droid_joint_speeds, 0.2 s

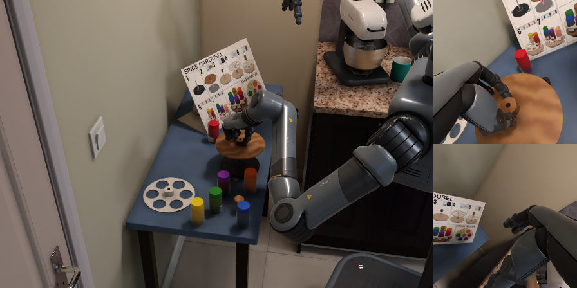R joints 114 75 -75 92 -99 112 -98, 532 -221 423, 0 0 -100, 64 -76 0, 96, tips 17 -13 122, 29 106 123, 6 107 125, -18 107 121. L joints 33 40 -40 122 27 -86 64, 558 77 109, 0 -17 -99, -100 0 0, 11, tips 17 -28 123, 25 -65 125, 6 -45 63, -14 -43 57. Torso joints 491. Camera -61 1255 1059, 41 -69 -59, -86 -51 -1

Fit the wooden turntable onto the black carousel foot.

[0.00, 0.00, 0.00, 0.00, 0.00, 0.00, 0.00, 0.00, 0.000, 0.000, 0.000, 0.000, 0.000, 0.000, 0.000, 0.000, 0.000, 0.000, 0.000, 0.000, -0.10, 0.00, -0.06, -0.05, -0.10, 0.13, 0.00, 1.00, 0.000, 0.000, 0.000, 0.000, 0.000, 0.000, 0.000, 0.000, 0.000, 0.000, 0.000, 0.000, 0.000]
